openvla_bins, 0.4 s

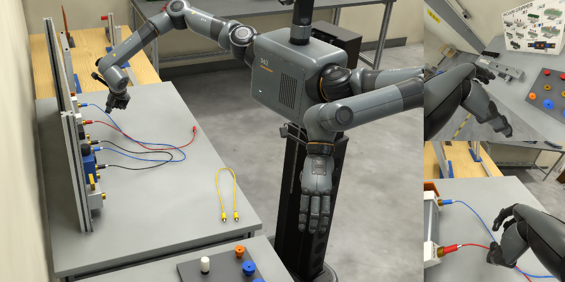R -401 -121 1956, -42 77 48, 36 -35 87, 11, tips 16 27 107, 26 66 109, 6 43 71, -13 41 62. L 228 165 1174, -1 84 54, 13 -54 83, 96, tips 17 13 122, 29 -106 123, 6 -107 125, -18 -107 121. Base. Camera 1075, 2 -84 -54

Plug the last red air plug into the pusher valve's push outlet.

212 128 126 134 196 175 28 129 128 128 128 128 128 128 128 129 128 127 130 128 128 127 128 128 128 255 128 128 128 128 128 128 128 128 128 128 128 128 128 128 128
